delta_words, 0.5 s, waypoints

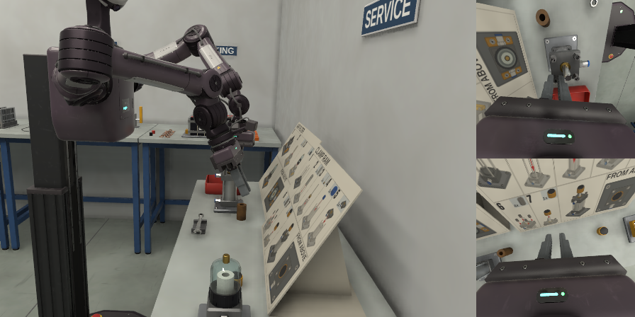R 28 298 917, 44 89 -8, -18 1 -98, 15. L 7 320 1239, 1 100 0, -98 1 18, 9. Base. Camera 462, 1 23 97, 100 -4 0

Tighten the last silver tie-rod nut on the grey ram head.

R right 0 L near 1 cw 41 close 9 B500500500
